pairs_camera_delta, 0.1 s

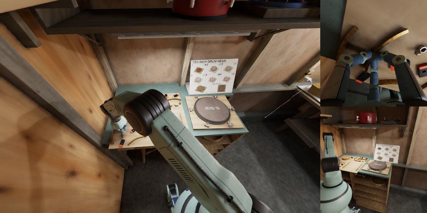R -262 170 751, 0 65 76, 100 0 0, 4, tips 0 -12 146, 7 6 144, -6 5 144. Base. Head -5 50. Camera 708, 0 -64 -77

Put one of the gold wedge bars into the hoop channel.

position x=+2 y=-11 z=-12 rotation rx=+0.0 ry=+0.1 rz=-0.1 grip=-4 thumb thumb_x=+0 thumb_y=+9 thumb_z=-4 index index_x=-6 index_y=-6 index_z=-4 middle middle_x=+5 middle_y=-4 middle_z=-4 | head pan=+0.1 tilt=+0.0
